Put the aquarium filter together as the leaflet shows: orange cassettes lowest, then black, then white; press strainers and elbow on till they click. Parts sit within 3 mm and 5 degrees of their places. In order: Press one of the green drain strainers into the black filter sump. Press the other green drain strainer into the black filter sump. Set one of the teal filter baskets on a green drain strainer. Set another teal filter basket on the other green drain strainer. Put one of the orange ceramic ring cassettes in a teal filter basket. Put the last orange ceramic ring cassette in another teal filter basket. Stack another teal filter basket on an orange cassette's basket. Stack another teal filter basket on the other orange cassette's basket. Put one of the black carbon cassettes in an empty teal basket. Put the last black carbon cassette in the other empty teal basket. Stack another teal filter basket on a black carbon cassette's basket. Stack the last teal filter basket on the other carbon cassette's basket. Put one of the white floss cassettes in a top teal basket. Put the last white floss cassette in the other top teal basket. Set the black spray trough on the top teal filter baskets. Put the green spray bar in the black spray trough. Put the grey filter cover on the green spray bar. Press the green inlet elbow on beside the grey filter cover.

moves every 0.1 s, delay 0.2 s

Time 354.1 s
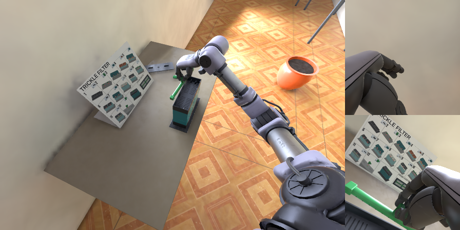C557 R515634386495600504411494544000t515542623i522560626m505548623r488543556l472540550e585619318 L368628218465593505583534455096t515512623i526395624m505394625r484394622l460398603e443645157 E454557

R509511496500496501500i498472487m500495498
R504508499
R501504500
hold
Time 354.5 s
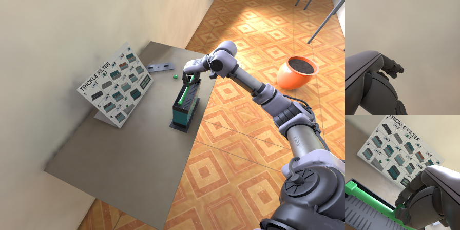C557 R521638383494600503407493537000t515542623i522560626m505548623r488543556l472540550e601611317 L368628218465593505583534455096t515512623i526395624m505394625r484394622l460398603e443645158 E454557

hold
hold
R501498500499499502500
R502496500498499503500
R503498501497498505500
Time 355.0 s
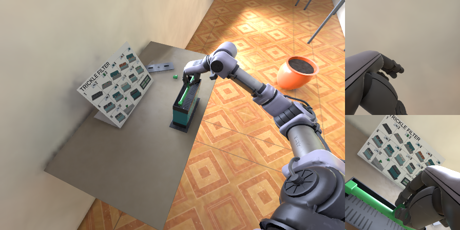C557 R521639383494600503407493537000t515542623i522560626m505548623r488543556l472540550e601610316 L368628218465593505583534455096t515512623i526395624m505394625r484394622l460398603e443645158 E454557

R503502501496497507500i498472485m500496498
R503503500496497506500
R502502500497498504500
R501501500499499502500
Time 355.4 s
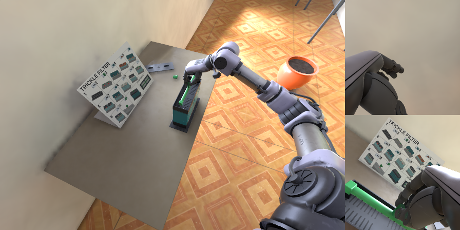C557 R522638383488599500407489535000t515542623i522560626m505548623r488543556l472540550e604606317 L368628218465593505583534455096t515512623i526395624m505394625r484394622l460398603e443645158 E454557

hold
Ri498471486m500497499
hold
hold
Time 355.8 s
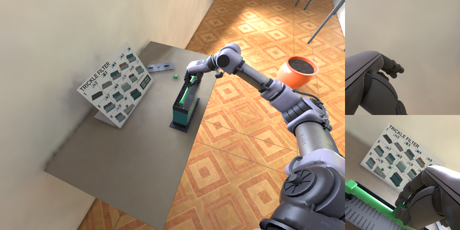C557 R522639383483598496407485533000t515542623i522559626m505548623r488543556l472540550e606605317 L368628218465593505583534455096t515512623i526395624m505394625r484394622l460398603e443645158 E454557

R500503500
R500506500501499499500
R500507500
R500507500
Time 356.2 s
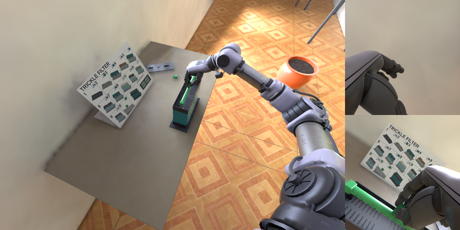C557 R522639383483599496407485533000t515542623i522560626m505548624r488543556l472540550e605605317 L368628218465593505583534455096t515512623i526395624m505394625r484394622l460398603e443645158 E454557

R500510501
R500514500
R500515500
R500513500i498470485m500498500
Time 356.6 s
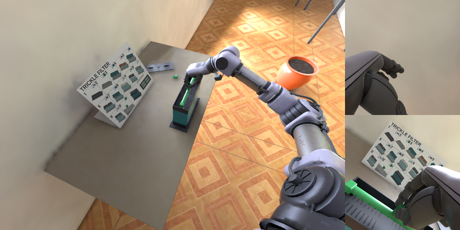C557 R522643383484599497406486532000t515542623i522560626m505548624r488543556l472540550e604608316 L368628218465593505583534455096t515512623i526395624m505394625r484394622l460398603e443646158 E454557

R500510500
R500508500
R500506500
R500504500
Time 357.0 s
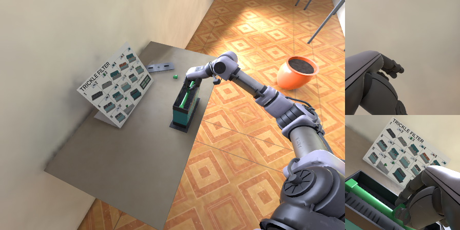C557 R522648383484599497406486532000t515542623i522560626m505548624r488543556l472540550e603611315 L368628218465593505583534455096t515512623i526395624m505394625r484394622l460398603e443646158 E454557

R500503499
hold
hold
R500501500
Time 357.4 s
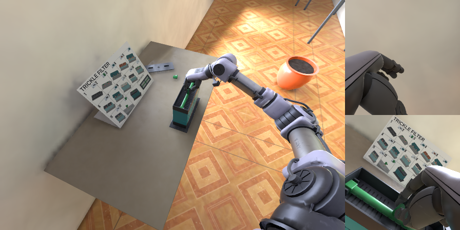C557 R522650383484599497406486532000t515542623i522560626m505548624r488543556l472540550e603612314 L368628218465593505583534455096t515512623i526395624m505394625r484394622l460398603e443645158 E454557

Rt504523490i498478490m500499500
Rt501508497i499492497
R500500499t500499500i500501500m500501500
hold
Rm500502500
Rt500500499i500500499
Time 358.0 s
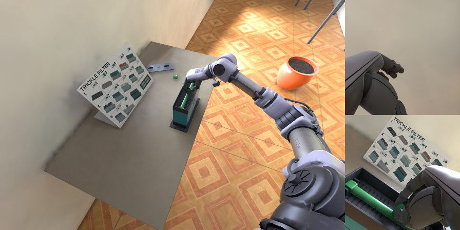C557 R522650383484599497406486532000t515540624i522562626m505548624r488543556l472540550e603612314 L368628218465593505583534455096t515512623i526395624m505394625r484394622l460398603e443646158 E454557

Rt500498500i500502500m500504501
Rt499492500i500505499m500512501r500499503l500499503
Rt499489501i501507499m500518501r500499505l501498505
Rt500490501i501508499m500521501r500499505l501498506
Ri500504500m500512501r500499505l500499505
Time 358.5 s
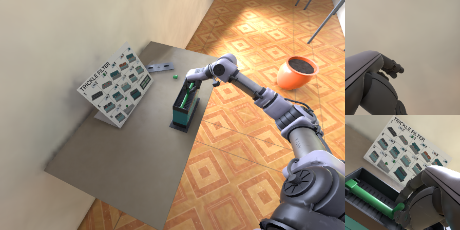C557 R522650383484599497406486532007t515537623i522565626m505553624r488543557l472540551e603612314 L368628218465593505583534455096t515512623i526395624m505394625r484394622l460398603e443645158 E454557

Ri500499500m500502500r500499504l500499504
Ri500496500m500496500r500499504
Rt500499500
Ri500498500
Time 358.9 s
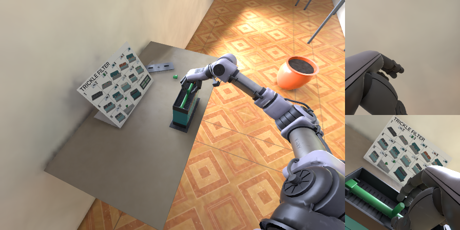C557 R522650383484599497406486532029t515527624i523571625m505571625r489541564l473538558e603612314 L368628218465593505583534455096t515512623i526395624m505394625r484394622l460398603e443645158 E454557

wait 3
R500499500
R500494500
R500487500
R501479501
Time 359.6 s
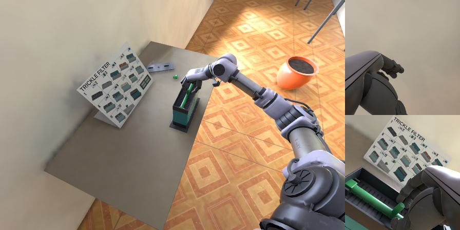C557 R522650383484599497406486532026t515526624i522568625m505567625r489541566l473537559e603612314 L368628218465593505583534455096t515512623i526395624m505394625r484394622l460398603e443646158 E454557

R500475501
R500477500
R500483499
R500491500
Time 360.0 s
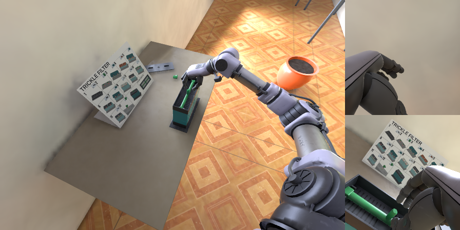C557 R522642383484599497406486532026t515526624i522568625m505567625r489541566l473537559e605607316 L368628218465593505583534455096t515512623i526395624m505394625r484394622l460398603e443645158 E454557

R500497500
hold
hold
hold
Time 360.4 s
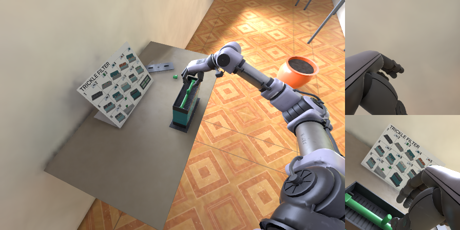C557 R522638383484599497406486532026t515526624i522568625m505567625r489541566l473537559e606604317 L368628218465593505583534455096t515512623i526395624m505394625r484394622l460398603e443645158 E454557

B499497503
B498490507
B497482512
B497475517
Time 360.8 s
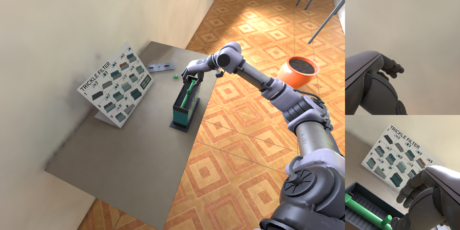C557 R522638383484599497406486532026t515526624i522568625m505567625r489541566l473537559e606604317 L368627218464593505583534455096t515512623i526395624m505394625r484394622l460398603e443646158 E454557

B496468522
B495462526
B493455531
B493449535
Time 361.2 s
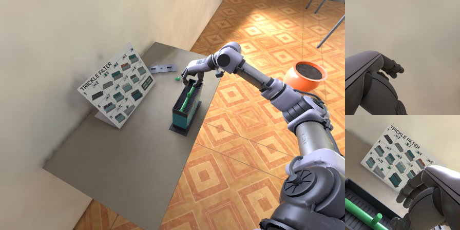C557 R522638383484599497406486532026t515526624i522568625m505567625r489541566l473537559e605604315 L368627218464593505583534455096t515512623i526395624m505394625r484394622l460398603e441645157 E454557

B493444539
B493439542
B492435546
B491433547
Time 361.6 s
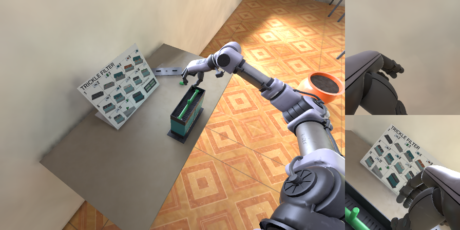C557 R522638383484599497406486532026t515526624i522568625m505567625r489541566l473537559e605604314 L368627218465593505583534455096t515512623i526395624m505394625r484394622l460398603e440645157 E454557

B491430548
B492427550
B492425552
B491424553
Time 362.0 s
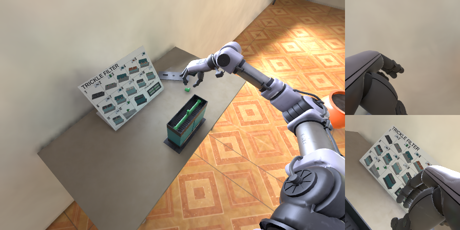C557 R522638382484599497406486532026t515526624i522568625m505567625r489541566l473537559e605604314 L368627218465593505583534455096t515512623i526395624m505394625r484394622l460398603e439645157 E454557

B491424553
B491425552
B492428550
B492431548
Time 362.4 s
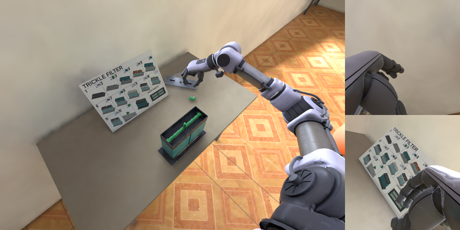C557 R522638382484599497406486532026t515526624i522568625m505567625r489541566l473537559e606604317 L368628218465593505583534455096t515512623i526395624m505394625r484394622l460398603e443645158 E454557

B492432547
B492437544
B492442540
B493447537
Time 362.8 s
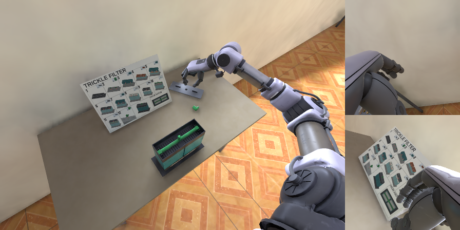C557 R522638383484599497406486532026t515526624i522568625m505567625r489541566l473537559e605604314 L368628218465593505583534455096t515512623i526395624m505394625r484394622l460398603e440645157 E454557

B494452533
B494458530
B495464525
B496471520
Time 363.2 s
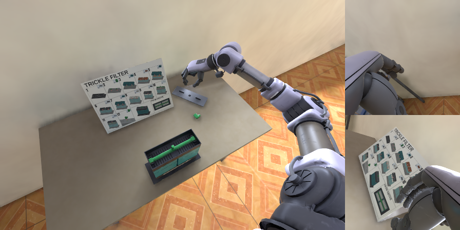C557 R522638383484599497406486532026t515526624i522568625m505567625r489541566l473537559e606604317 L368628218465593505583534455096t515512623i526395624m505394625r484394622l460398603e443645158 E454557

B497479515
B498486510
B499493505
hold
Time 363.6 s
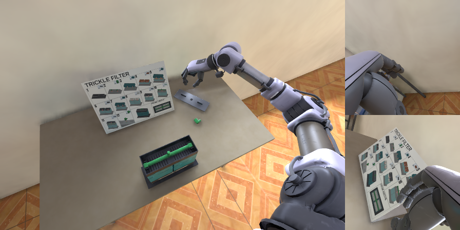C557 R522637383484599497406486532026t515526624i522568625m505567625r489541566l473537559e605604316 L368628218465593505583534455096t515512623i526395624m505394625r484394622l460398603e442646157 E454557

hold
hold
hold
R503505502500503500500
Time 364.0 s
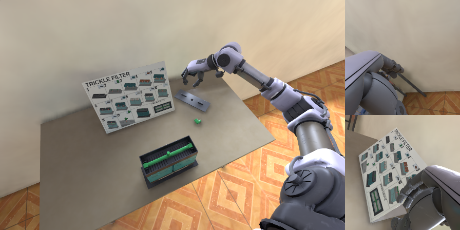C557 R522638383484599497406486532026t515526624i522568625m505567625r489541566l473537559e606604317 L368628218464593505583534455096t515512623i526395624m505394625r484394622l460398603e443646158 E454557

R505510503499506499500t500502500i500499500
R506513503498510499500t501507498i500497499m500497499r500500499l500500499
R506513504498513499500t500501500i500499500m500500501r500499500l500500501
R507515505498517498500t500505499i500497500m500498500r500500499l500500499
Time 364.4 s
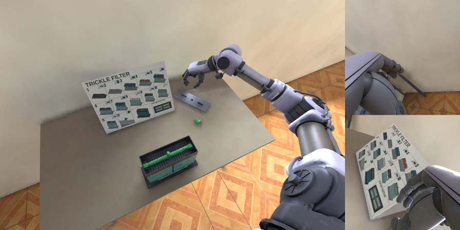C557 R524640383485599497408487538024t515527624i522567625m505567625r489541566l473537559e607604316 L368628218465593505583534455096t515512623i526395624m505394625r484394622l460398603e443645158 E454557

R507517505498519497500t500497501i500501501m500500501r500500501l500500501
R507517505498520498500i500501500
R508517505498520498500t500497501i500501500
R508517505498520497500
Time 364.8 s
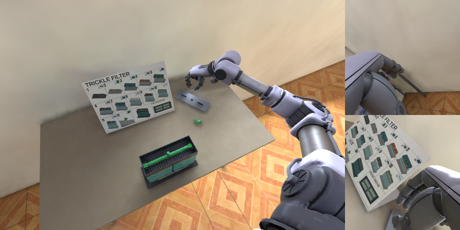C557 R526647385487599497420491559021t515530624i522566625m505566625r489540566l473537559e608606314 L368628218465593505583534455096t515512623i526395624m505394625r484394622l460398603e443645158 E454557

R507516505498519497500
R507516505499519498500
R508517505499519498500
R508518505499520497500
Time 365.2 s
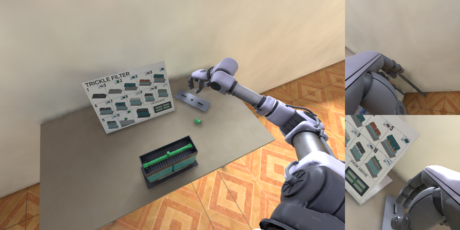C557 R530654388489599497440495580023t515528625i522566625m505566626r489540566l473537560e606614310 L368628218465593505583534455096t515512623i526395624m505394625r484394622l460398603e443646158 E454557

R507517505499520497500
R507517505499520498500
R508517505499520498500
R508517505499520497500
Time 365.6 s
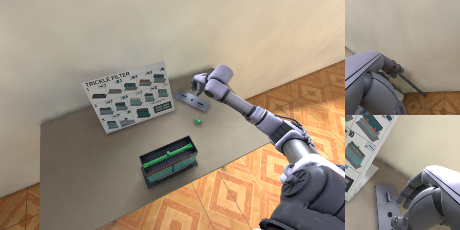C557 R533660390491600498461498592023t515528625i522566625m505566626r489540566l473537560e600624306 L368628218465593505583534455096t515512623i526395624m505394625r484394622l460398603e443646158 E454557

R507516505499519497500
R507517505499519498500
R508517505499520498500
R507517505500520497500
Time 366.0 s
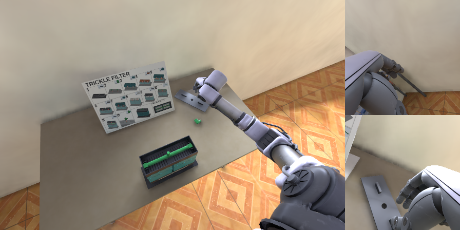C557 R537668392494600499492501600023t515528625i522566625m505566626r489540566l473537560e592632303 L368628218464593505583534455096t515512623i526395624m505394625r484394622l460398603e443646158 E454557

R507517505500520497500
R507517505500519498500
R508516505500519498500
R507515505500518498500
